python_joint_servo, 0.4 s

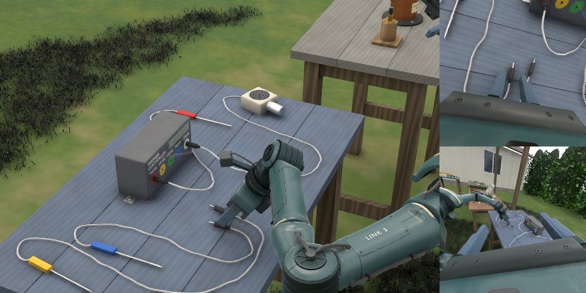R joints 59 36 -9 111 -64 73 -42, 405 -115 350, 9 99 -7, 91 -6 42, 110. L joints 67 80 -66 124 -124 79 67, 461 388 37, 52 21 -83, 38 -93 0, 28. Torso joints 258. Base. Camera -410 1193 991, 62 -56 -55, -68 -74 -1
right.servo_j([1.024, 0.628, -0.155, 1.933, -1.124, 1.277, -0.725])
right.gripper.move(0.110)
left.servo_j([1.168, 1.399, -1.150, 2.156, -2.159, 1.376, 1.164])
left.gripper.move(0.028)
torso.move(0.258)
base.move(0.000, 0.000, 0.000)

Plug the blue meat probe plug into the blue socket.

left.servo_j([1.128, 1.396, -1.171, 2.129, -2.197, 1.320, 1.163])
